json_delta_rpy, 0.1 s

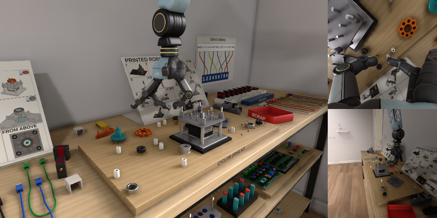R 632 333 95, 0 0 -100, 72 69 0, 21, tips 0 -23 158, 30 122 159, 0 21 160, -30 122 159. Camera 73 726 293, 80 -53 -29, -55 -83 -1

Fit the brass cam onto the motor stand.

{"arm": {"position": {"x": 0.1, "y": -2.0, "z": 0.7}, "rotation": {"roll": 0.3, "pitch": 0.2, "yaw": -9.3}}}
